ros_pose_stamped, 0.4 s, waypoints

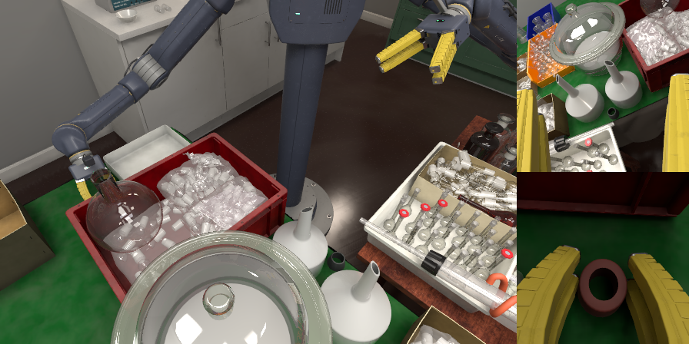R 485 -670 27, 63 44 -64, 57 -82 0, 45. L 501 108 475, 53 -73 -44, -85 -44 -29, 110. Camera 1122 -254 833, -68 5 -73, 6 100 1
right_pose: {position: {x: 0.4847, y: -0.6700, z: 0.0272}, orientation: {x: -0.865, y: -0.271, z: -0.403, w: 0.125}}
right_gripper: {position: 0.0449}
left_pose: {position: {x: 0.5005, y: 0.1079, z: 0.4748}, orientation: {x: 0.683, y: -0.502, z: 0.506, w: 0.160}}
left_gripper: {position: 0.1101}

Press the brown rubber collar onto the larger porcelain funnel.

right_pose: {position: {x: 0.4544, y: -0.6682, z: 0.1871}, orientation: {x: -0.866, y: -0.268, z: -0.404, w: 0.124}}
right_gripper: {position: 0.0406}
left_pose: {position: {x: 0.5004, y: 0.1079, z: 0.4749}, orientation: {x: 0.683, y: -0.502, z: 0.506, w: 0.160}}
